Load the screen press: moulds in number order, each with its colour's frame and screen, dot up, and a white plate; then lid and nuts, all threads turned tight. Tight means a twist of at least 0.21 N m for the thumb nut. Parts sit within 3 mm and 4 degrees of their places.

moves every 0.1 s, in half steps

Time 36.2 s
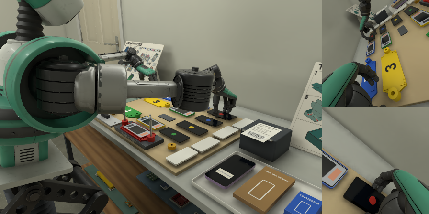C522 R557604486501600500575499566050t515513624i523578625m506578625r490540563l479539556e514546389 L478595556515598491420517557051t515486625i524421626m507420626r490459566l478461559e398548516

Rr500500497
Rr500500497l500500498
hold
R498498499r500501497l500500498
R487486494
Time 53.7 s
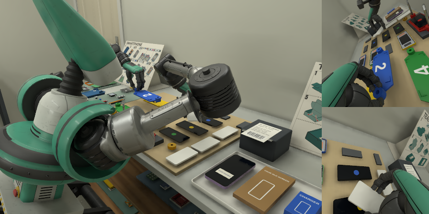C522 R524592455500600500600500502044t515515624i523573625m506573625r490543556l478542550e524542372 L463586535515598490420518558017t515471624i525439626m506440626r491460558l480462554e368576527

Re494478500 L498504499e491476492
Re493472499 Le491470489
Re492470501 Le491466489
Re492466501 L498500499e491462489
R500504500e492468504 Le492464488
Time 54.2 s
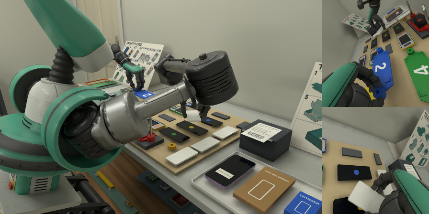C522 R524593455500600500600500502044t515515624i523573625m506573625r490543556l478542550e522534372 L463587535515598490420518558017t515471624i525439626m506440626r491460558l480462554e365568525

Re489462504 Le492460488
Re489464504 Le493460489
Re492470504 L500502497e496466489
Re490466505 Le496464489
Re490466505 L498498499e496462489
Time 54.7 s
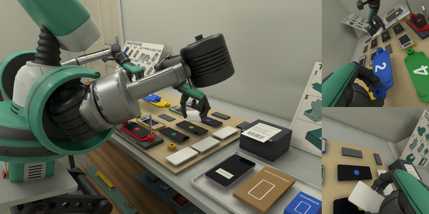C522 R524593455500600500600500502044t515515624i523573625m506573625r490543556l478542550e519525373 L463587535515598490420518558017t515471624i525439626m506440626r491460558l480462554e364557522

R498500499e490468505 Le498464490
R500498500e490470505 Le499466489
Re490472505 Le501468490
R500498500e490476505 Le501474493
R500498497e495484503 L498498499e500482494
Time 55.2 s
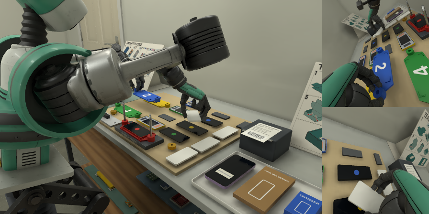C522 R523593455499600500600501502044t515515624i523573625m506573625r490543556l478542550e516517375 L463587535515598490420518558017t515471624i525439626m506440626r491460558l480462554e364549520

Re496488502 Le498488496
hold
hold
hold
hold
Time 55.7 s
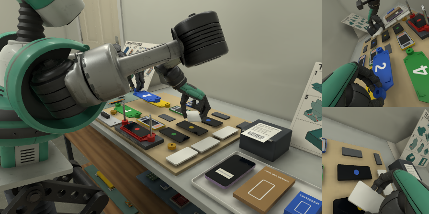C522 R524593455499600500600501503044t515515624i523573625m506573625r490543556l478542550e516515375 L463587535515598490420518558017t515471624i525439626m506440626r491460558l480462554e364547519

hold
hold
R475498495501492498500
R450498491501482498500
R424498488500472500500
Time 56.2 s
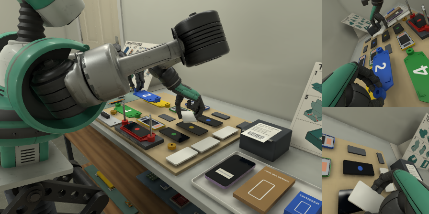C522 R517593454500600500599500511044t515515624i523573625m506573625r490543556l478542550e516515374 L463587535515598490420518558017t515471624i525439626m506440626r491460558l480462554e364547519

R405498485498464499500e498488493
R398500484500460500500e495484496
R396500483500460500500e497488500
R398502482500462500500e495490509
R398498484500462500500
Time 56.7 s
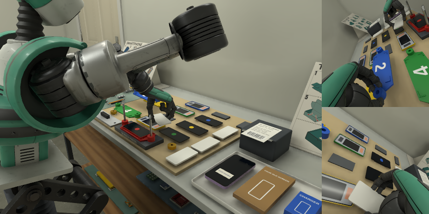C522 R489593449501600500589499545044t515515624i523573625m506573625r490543556l478542550e515512374 L463586535515598490420518558017t515471624i525439626m506440626r491460558l480462554e364547519

R398502484499462502500
R404504484499464502500
R427512488499472502500
R452518491500482500500e495506527
R477514496502492501500e494500516
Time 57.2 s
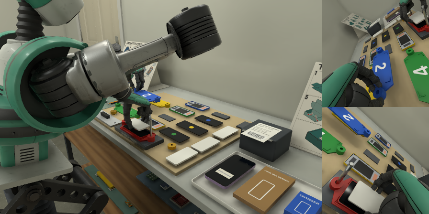C522 R470596446501600500575500566044t515515624i523573625m506573625r490543556l478542550e513512382 L463586535515598490420518558017t515471624i525439626m506440626r491460558l480462554e364547519

Re500500503
hold
hold
R504508495497500503500
R505514494
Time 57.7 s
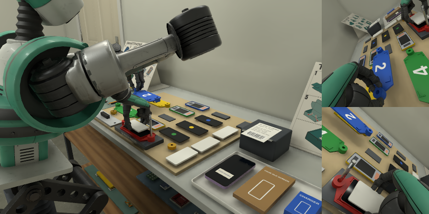C522 R470597445499600499575502566044t515515624i523573625m506573625r490543556l478542550e514513382 L463587535515598490420518558017t515471624i525439626m506440626r491460558l480462554e364546519

R505510494t502513498m500494499
hold
hold
hold
R500500500t500506500i500497500m500497500
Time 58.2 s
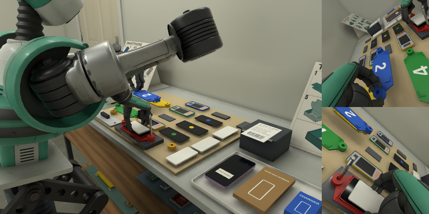C522 R470598445499600499575502566044t516515624i523573625m506573625r490543556l478542550e514514381 L463586535515598490420518558017t515471624i525439626m506440626r491460558l480462554e364546519

Rt499500500i500499500m500499500
Rt500499500i500501500m500501500
Rt500499500i500502500m500502500
Rt500499500i500503500m500503500
Rt500498500i500503500m500504500
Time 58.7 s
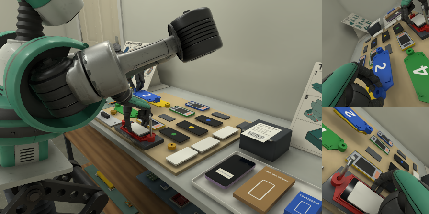C522 R471598445499600499575502566049t516512624i524576625m506575625r490543556l478542550e514514381 L463586535515598490420518558017t515471624i525439626m506440626r491460558l480462554e364546519

Rt500498500i500503500m500504500
Rt499500500i500504500m500505500r500499502l500499501
Rt500501500r500498506l501498505
Rt500502500r500498504l500498504
Rr500497504l500498505
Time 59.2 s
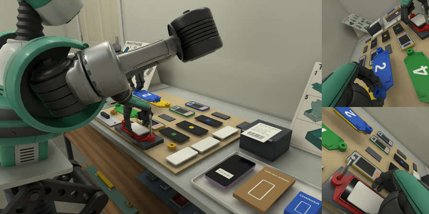C522 R470598445499600499575502566054t515512624i524580625m507581625r490541560l478540555e514514381 L463586535515598490420518558017t515471624i525439626m506440626r491460558l480462554e364546519

Rr500498504l500499504
Rl501499504
Rl501500502
Rr500501502
R506490502t500495500i500506500m500505500l500500501
R513474506500502500500t500489500i500511500m500511500
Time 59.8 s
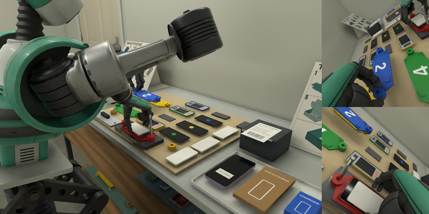C522 R471598445499600499575502566055t515512624i524582625m507582625r490540565l479539559e514513380 L463586535515598490420518558017t515471624i525439626m506440626r491460558l480462554e364546519

R538468514i500510500m500510500 L499496489
R572478524i500506500e507488448 L499490467
R595488530e506498450 L497482442
R602494531e508506454 L495476422
R602492531501500498500e504508467 L495470410
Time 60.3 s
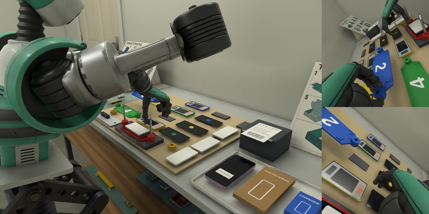C522 R490593452498600499575502566075t515502624i524592626m507592625r490540566l479539560e516512369 L462583524515598490420518558017t515471624i525439626m506440626r491460558l480462554e359545518

R602496531e504510477 L493474403498502499500
R603496533e502504486 L493472403
R603496533 L493474403
R603492533 L495470404500502500500
R601496533501502498500 L495472401
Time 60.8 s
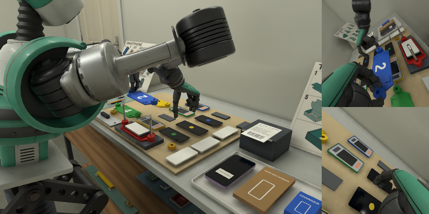C522 R518591461499600499575501566076t515502624i524592626m507592625r490540566l479539560e517514365 L460577498515598491421518559017t515471624i525439626m506440626r491460558l480462554e353542517

R601496533e503510515 L495472401498502499500
R601496533e501508524 L493474403
R599496534e500510531 L492478404498502499500
R599498534501500498500e500516531 L491484406498504499500
R599496534e499522541 L490488418
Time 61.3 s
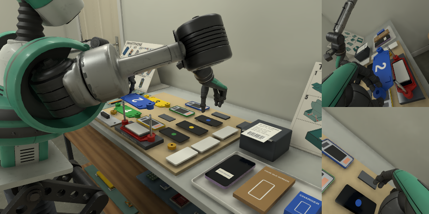C522 R545590470500600500576500565076t515502624i524592626m507592625r490540566l479539560e517517372 L458571472516598491422518560017t515471624i525439626m506440626r491460558l480462554e355541518

R598498533e497524547 L492494438498504499500
R583496529 L494498461
R563500522
R538498517
R515500507 L500498500
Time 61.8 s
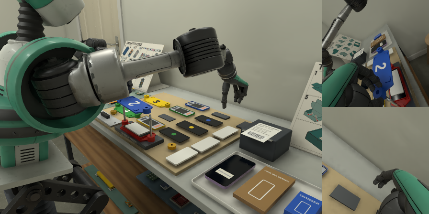C522 R565589477501600500576499565076t515502624i524592626m507592625r490540566l479539560e516523382 L457570464516598490423519561017t514471624i525439626m506440626r491460558l480462554e357541518

R502500501501500498500
hold
hold
L500502500496496502500
L500504500495492503500
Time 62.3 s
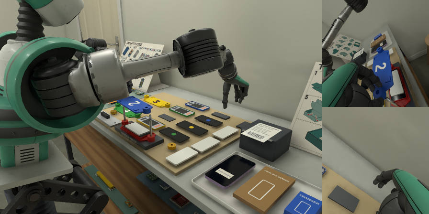C522 R565589477501600501576499565076t515502624i524592626m507592625r490540566l479539560e516524382 L457570463515598489422519560017t514471624i525439626m506440626r491460558l480462554e357541518

L499506502495490503500
L497506500495490503500
hold
hold
hold
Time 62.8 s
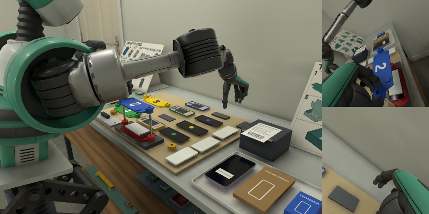C522 R565589477501600501576499565076t515502624i524592626m507592625r490540566l479539560e516524382 L457572463514598487418519555017t514471624i525439626m506440626r491460558l480462554e356541518

L501510498502500501500
L501520498
L500524500
L500522500
L498516499
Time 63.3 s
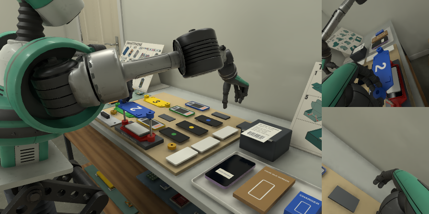C522 R565590477501600501576499565076t515502624i524592626m507592625r490540566l479539560e516524382 L457577463513598487418518555017t514471624i525439626m506440626r491460558l480462554e356543518

hold
L500498500
hold
L500498500
hold
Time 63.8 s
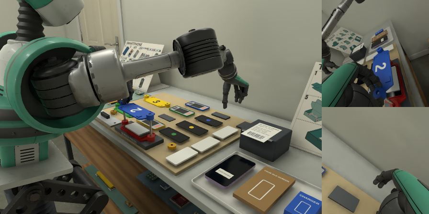C522 R565590477501600501576499565076t515502624i524592626m507592625r490540566l479539560e516524382 L457577463513598487418518555017t514471624i525439626m506440626r491460558l480462554e356543518

L500502500
L500506500
L500510500498500499500
L500510500
L499508502
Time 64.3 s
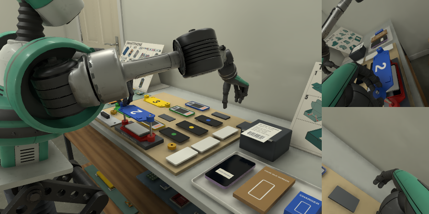C522 R565590477501600501576499565076t515502624i524592626m507592625r490540566l479539560e516524382 L457580464514598487418519555017t514471624i525439626m506440626r491460558l480462554e355544517

hold
L498500499
hold
hold
L500520500
L498542499
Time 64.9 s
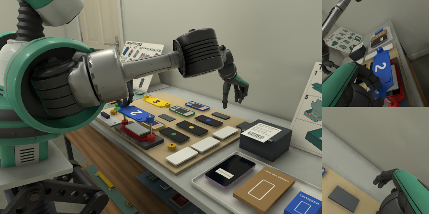C522 R565589477501600501576499565076t515502624i524592626m507592625r490540566l479539560e516524382 L457581464514598487418518555017t514471624i525439626m506440626r491460558l480462554e355544517

L498552499
L498548499
L498540499
L498530499
L498516499e503498500
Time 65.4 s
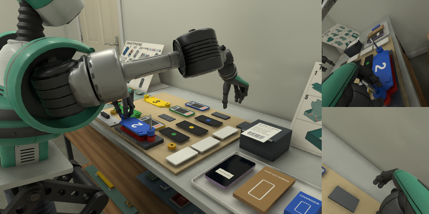C522 R565590477501600501576499565076t515502624i524592626m507592625r490540566l479539560e516524382 L457593464514598487418519555017t514471624i525439626m506439626r491460558l480462554e354548517

hold
hold
hold
hold
R487500515 Lt502487497i498507498m500507497l499500500
R472504534 L500496500t501495499i499502499m500502499l499500500
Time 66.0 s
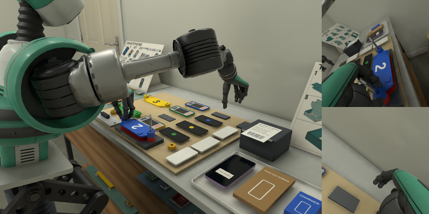C522 R565590478501600501576499565076t515502624i524592626m507592625r490540566l479539560e516524383 L457594464513598487418518555017t514471624i525439626m506439626r491460558l479462554e355547517

R456510552 L500498500499500502500t500501500i500499500m500499500l501500500
R447512563e479502553 L500496503t500501500i500499500m500499500l501500500
R441512570e474504562 L501482514500500500500t500502500i500499500m500498500
R438512573e469508565 L504470532501502498500t500502500i500498500m500498500
R438516573e464516567 L511478564501504498500t500505499i500494499m500493499r500500501l500500501
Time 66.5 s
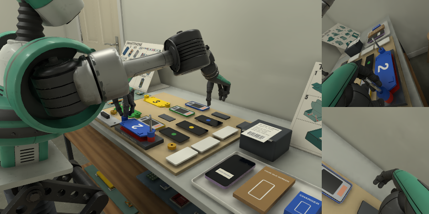C522 R551593495501600501576499565076t515502624i524592626m507592625r490540566l479539560e510526398 L458591467513598487419518555023t514474625i525436626m506436626r491459558l479462554e354546517

R439512572e461516564 L518492594501504498500t500509499i499489499m500489499r500501503l500500502
R442516569e457522563 L517504606503504500500t501513500i499486500m500486500r500500505l500499504
R446516564 L519506608503506500500t501508500m501490500
R459516549 L519506608r499499503l500499503
R473518529 L517508606503504500500r499500502
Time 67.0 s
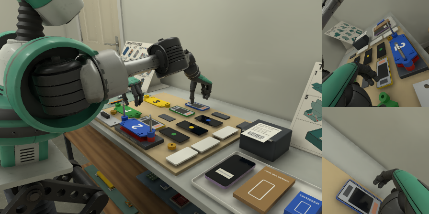C522 R536597512501600501576499565076t515502624i524592626m507592625r490540566l479539560e499531413 L462590494513598487421518559050t515485624i524421626m506421625r490459563l479461558e355546517

R488512514 L517506606503506500500r500500502
L520504606503506500500r500500502
L520504606503506500500
L519506608504504498500
L518506609504504498500e560504506
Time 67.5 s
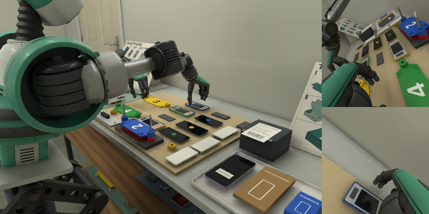C522 R535599514502600501576498566076t515502624i524592626m507592625r490540566l479539560e497533415 L468592522513598488425518563050t515486624i524420626m507421625r490459566l479461559e367549519

L518506609503504500500e571500505
L519506608503504500500e584498503
L517508601504504501500e593496495
L514512577504504501500e586492491
L509514552
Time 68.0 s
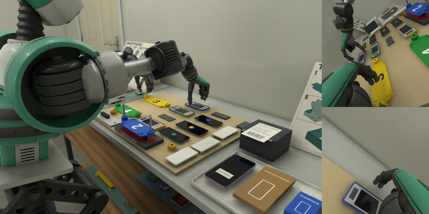C522 R535598514502600501576498566076t515502624i524592626m507592625r490540566l479539560e497533415 L472594548513598488428518567051t515486624i524420626m507421625r490459566l479461559e389549518

L502512525
L501502508503500500500
hold
hold
R501512498499500502500t500503500i500498500m500497500
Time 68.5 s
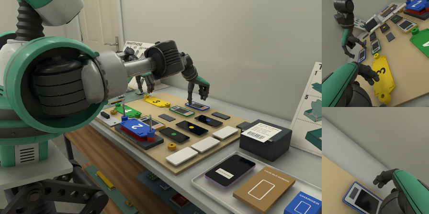C522 R535598514502600501576498566076t515502624i524592626m507592625r490540566l479539560e497533415 L473595552514599489428517568051t515486624i524420626m507421625r490459566l479461559e393548517

R503524497t500505500i500496500m500495500
R503528497t500505500i500496500m500495500
R501524498500502500500t499505500i500496500m500495500
R498514499t499505500i500496500m500495500
Rt500504500i500495500m500495500
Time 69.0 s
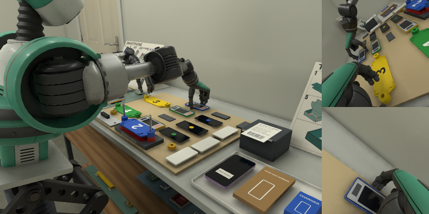C522 R535604513501600500576499565062t515509624i524586625m506585625r490540566l479539560e496537416 L473595552513599490428517567051t515486624i524420626m507421625r490459566l479461559e393548517

R500500500t500504500i500495500m500495500
Rt500504500i500495500m500495500 L500500500
Rt500504500i500495500m500495500
Rt500504500i500495500m500495500
Rt500499500i500495500m500499500
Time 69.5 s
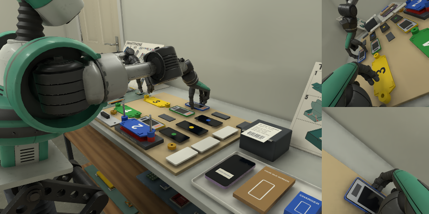C522 R536604514501600500576499565052t515512624i524579626m507579626r490540566l479539560e496537416 L473595552513599489428517567051t515486624i524420626m507421625r490459566l479461559e393548517

Rt500504500i500499500m500498500
R498500499t501509500i500498500m500496499r500500498l500501498
Rt501514498i500497499m500494498r500500497l501500497
Rt501512498i499495499r500500497l501501497
Rt501512498i499493499m499493498r500500497l501501497
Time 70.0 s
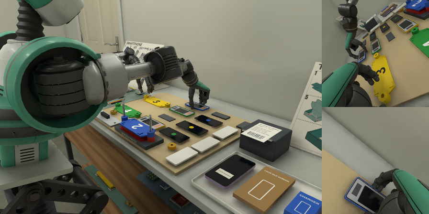C522 R535604513501600500576499565050t515514624i524579625m507579625r490540562l479540557e496537416 L473595552513599489428517567051t515486624i524420626m507421625r490459566l479461559e393548517

R498496499r500500497
R491482489m500493499r500500497l500500498
R480468478
R461468456t500512499r500501497l500500498
R441478437
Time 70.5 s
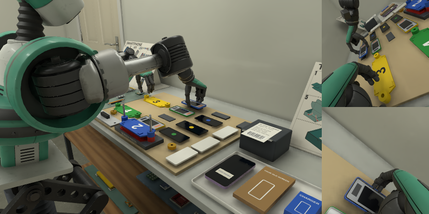C522 R529600507501600500576499565050t515514624i523578625m507578625r490541558l479540553e502529410 L473595552513599489428517567051t515486624i524420626m507421625r490459566l479461559e393548517

R431484426l500501498e546460434
R429484426e537468434
R429486426r499501499l500501498
R427488425
R427488425
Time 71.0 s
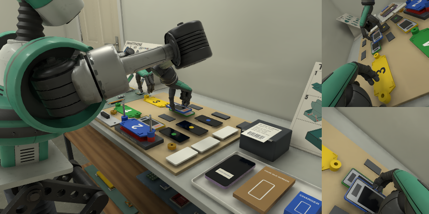C522 R510597487500600500576499565050t515514624i523578625m507578625r490542557l478541551e511520393 L473595552513599489428517567051t515486624i524420626m507421625r490459566l479461559e393548517

R429486426r500502499e510470461
R430488425
R428490424497500500500
R427488425e506480468
R427488425e502480476
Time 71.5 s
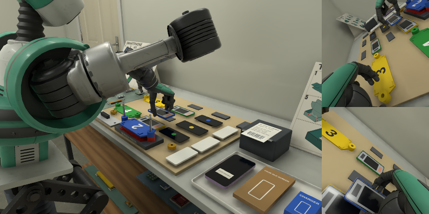C522 R491594467500600500576500565050t515514624i523578625m507578625r490543556l478541551e514514383 L473595552513599489428517567051t515486624i524420626m507421625r490459566l479461559e393549517

R429490426e500486482
R429488426e498488487
R430490428e499484489
R435494432e496490499
R452506449e498498506
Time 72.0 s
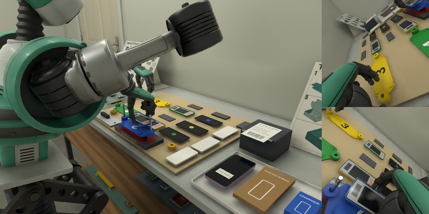C522 R472591448500600500576500565050t515514624i523578625m507578625r490543556l478541551e513510379 L473595552513599489428517567051t515486624i524420626m507421625r490459566l479461559e393548517

R469514469
R484512484
hold
hold
hold
R500506503499500502500
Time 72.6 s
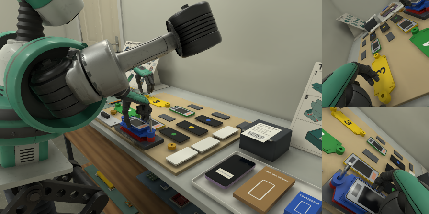C522 R470593445499600499576501565050t515514624i523578625m507578625r490543556l478541551e513511381 L473595552513599490428517567051t515486624i524420626m507421625r490459566l479461559e393548517

R502512504496500502500
R500510503
hold
R500500500
hold
Rt500510499i500496500m500496499
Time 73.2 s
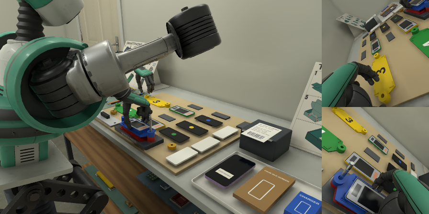C522 R470595445499600497576503565050t515514624i523578625m507578625r490543556l478541551e513512382 L473595552513599490428517567051t515486624i524420626m507421625r490459566l479461559e393548517

Rt500503500i500499500m500498500
Rt500499500i500501500m500501500
Rt500499500i500501500m500501500
Rt500498500i500502500m500502500
Rt500498500i500503500m500503500
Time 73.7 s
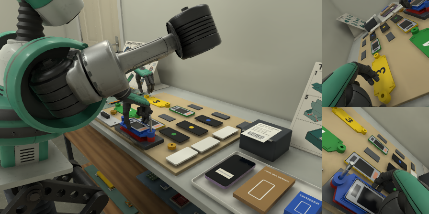C522 R470595445499600497576503565053t515512624i524580625m507580625r490543556l478541551e513512382 L473595552513599490428517567051t515486624i524420626m507421625r490459566l479461559e393548517

Rt500497500i500503500m500503500
hold
Rt500499500i500502500m500502500r500498503l500499503
Ri500501500r500499503
Rr500498506l501498506
